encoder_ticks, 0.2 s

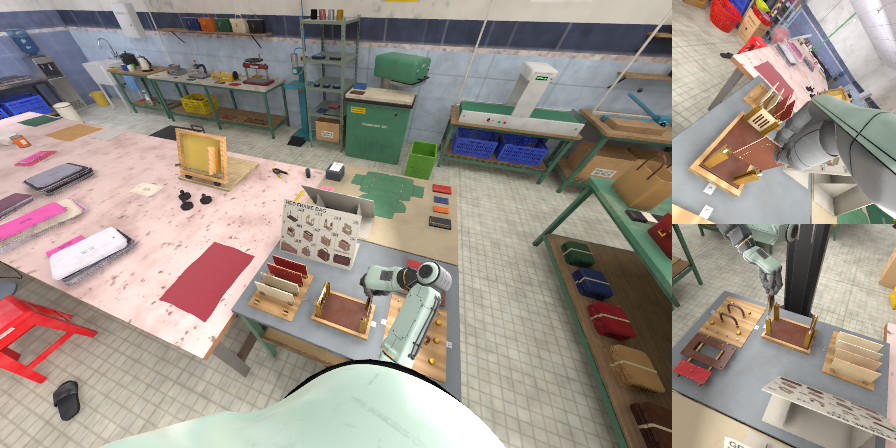R joints 12 10 107 49 -112 -87, 515 62 259, 17 12 -98, -7 99 11, 0, tips 19 46 149, 32 63 151, 9 66 150, -13 52 67. Torso joints 835. Base. Head 23 46. Camera 105 31 1009, 64 27 -72, 39 -92 0
2180,2167,3270,2605,776,1058,0,19,46,149,32,63,151,9,66,150,-13,52,67,835,0,0,2048,2309,2569

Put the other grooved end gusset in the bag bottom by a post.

2178,2165,3255,2593,784,1046,1,23,65,143,29,54,147,8,59,146,-13,52,67,835,0,0,2048,2309,2569
